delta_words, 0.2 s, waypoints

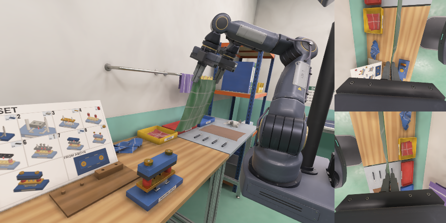R 263 5 936, -27 94 20, -75 -33 57, 2. L 120 5 747, -28 94 20, 76 34 -56, 2. Base. Camera 406, 2 20 98, 100 -9 0

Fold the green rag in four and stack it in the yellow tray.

R right 20 down 40 near 9 tipnear 5 tipright 7 close 2 L right 20 down 40 near 10 tipnear 5 cw 1 tipright 7 open 2 B500500500
